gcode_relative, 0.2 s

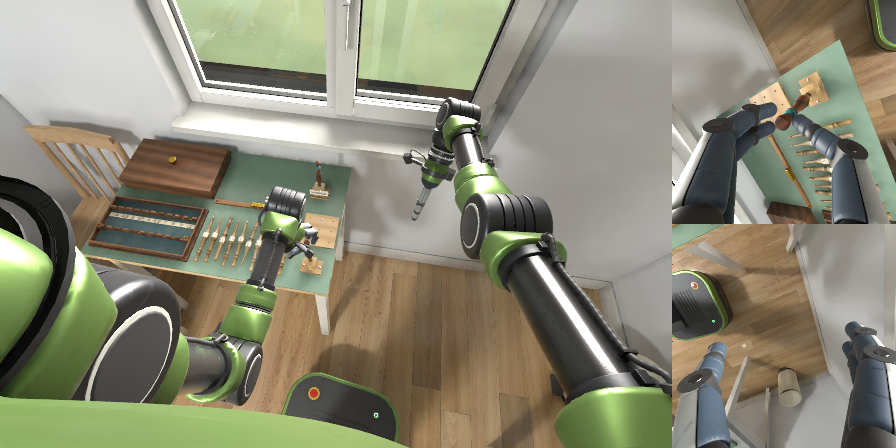R 680 -56 287, 9 1 -100, 99 -14 9, 126, tips 0 -75 146, 12 74 147, -12 74 147. L 484 230 186, 38 -21 -90, -79 43 -43, 17, tips 0 18 145, 12 -16 147, -12 -17 146. Camera 99 21 1034, 48 15 -86, 29 -96 0

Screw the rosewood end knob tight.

T1 G91 G1 X-0.3 Y-0.2 Z0.2
T2 G91 G1 X0.2 Y-2.2 Z0.3 A0.1 B0.1 C24.6 S17.1
